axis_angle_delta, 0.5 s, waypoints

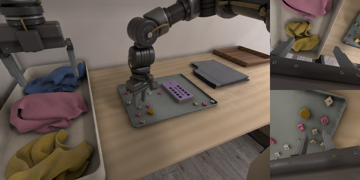R 480 -303 43, 0 0 -100, 3 100 0, 40. L 550 -35 252, 0 0 -100, -36 -93 0, 110. Camera 192 21 423, 56 -58 -59, -71 -70 1

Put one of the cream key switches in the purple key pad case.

right position: -0.1 0.0 -2.3
left position: 0.0 0.0 0.0
